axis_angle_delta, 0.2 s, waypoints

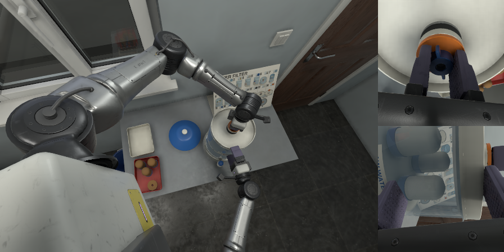R 447 82 1056, 27 95 -17, 5 17 98, 94. L 506 181 1136, 0 0 -100, -77 -64 0, 25. Base. Head 60 69. Camera 188 49 1820, 18 31 -93, 87 -50 0

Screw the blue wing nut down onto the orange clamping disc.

right position: -0.1 -0.1 -0.4; rotation: -0.83 0.00 -0.56 1.2
left rotation: -0.02 0.02 1.00 0.6; gripper: 5.4
base: 0.0 0.0 0.0
head: -0.1 0.0
